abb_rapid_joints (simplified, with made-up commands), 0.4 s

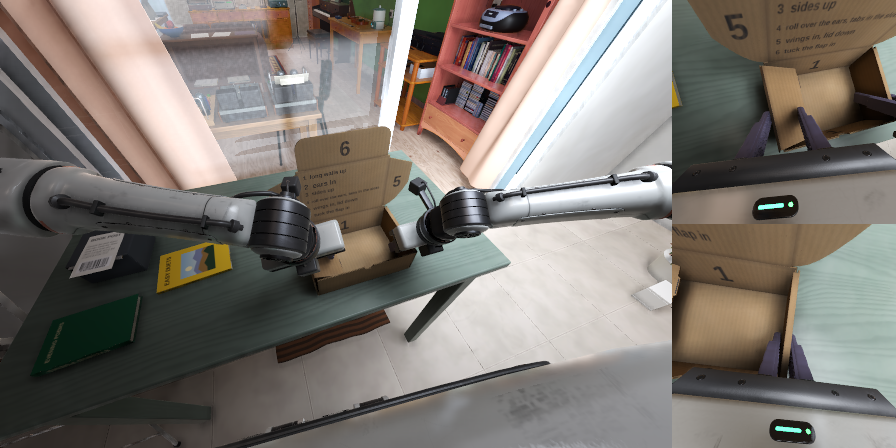R joints 97 61 -121 127 51 -58 74, 451 -246 818, 44 5 -90, 10 -99 -1, 14. L joints 95 15 -104 116 62 -73 111, 424 -32 874, 41 -16 -90, 0 -98 18, 50. Torso joints 332. Base. Head -12 49. Camera 145 -16 1298, 65 -14 -75, -21 -98 0
T_ROB_R: MoveAbsJ [97.2,61.5,-121.2,126.8,50.6,-57.6,73.6], v10, fine, tool0;
T_ROB_R: g_MoveTo 14.5;
T_ROB_L: MoveAbsJ [94.9,14.6,-104.3,115.9,61.6,-72.8,110.7], v10, fine, tool0;
T_ROB_L: g_MoveTo 49.8;
Set_torso [331.6];
Set_base [0.0,0.0,0.0];
Set_head [-12.0,48.6];

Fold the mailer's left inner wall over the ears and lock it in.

T_ROB_R: MoveAbsJ [96.5,60.8,-121.6,125.9,50.6,-57.4,73.7], v20, fine, tool0;
T_ROB_R: g_MoveTo 14.6;
T_ROB_L: MoveAbsJ [96.0,4.7,-106.4,106.6,68.3,-80.4,111.1], v100, fine, tool0;
T_ROB_L: g_MoveTo 39.8;
Set_torso [329.7];
Set_base [0.0,0.1,0.0];
Set_head [-12.1,48.6];
